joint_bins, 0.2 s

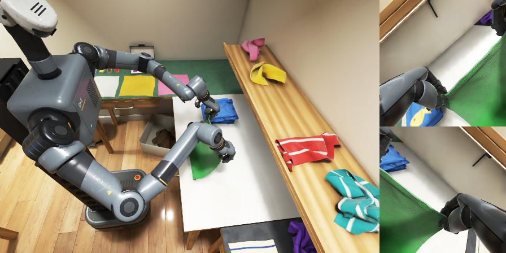R joints 40 40 -37 97 38 -79 40, 649 -168 991, -11 0 -99, 99 9 -11, 0, tips 16 48 122, 25 62 124, 6 62 124, -13 56 121. L joints 56 40 -58 94 42 -74 57, 650 71 988, -11 1 -99, -99 9 11, 0, tips 16 -39 124, 24 -50 125, 6 -50 125, -13 -48 121. Torso joints 724. Base. Camera 413 -574 1721, 13 63 -77, 99 -14 5

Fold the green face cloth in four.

134 121 124 109 127 138 123 0 128 128 128 128 128 128 128 128 128 128 128 128 131 119 125 108 128 138 122 0 128 128 128 128 128 128 128 128 128 128 128 128 128 128 128 128
